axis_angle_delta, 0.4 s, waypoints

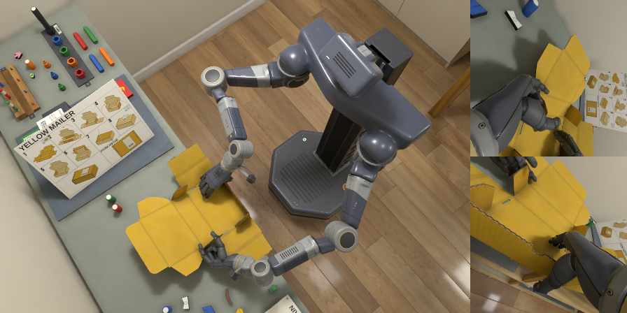R 550 -72 893, 6 -3 -100, 100 -1 6, 96, tips 16 -8 123, 21 105 124, 4 106 125, -13 107 122, -28 104 102. L 706 85 960, -6 -100 -7, -80 1 60, 40, tips 15 -9 125, 15 -85 125, 6 -44 74, -10 -40 66, -21 -39 60. Base. Camera 680 344 2372, -16 -30 -94, -80 59 -5

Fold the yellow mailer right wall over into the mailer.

right position: -0.1 -0.1 -0.6; rotation: -0.01 1.00 -0.01 1.7; thumb: 0.0 0.1 0.0; index: 0.0 0.1 -0.1; middle: 0.1 -0.1 0.1; little: 0.0 0.0 0.0
left position: -2.8 -0.1 0.2; rotation: 0.07 -1.00 -0.04 5.5; thumb: 0.0 0.1 0.0; index: 0.0 0.1 0.0; middle: 0.0 0.0 0.0; ring: -0.1 0.0 0.0; little: 0.0 0.0 0.0
base: 0.0 0.0 0.0
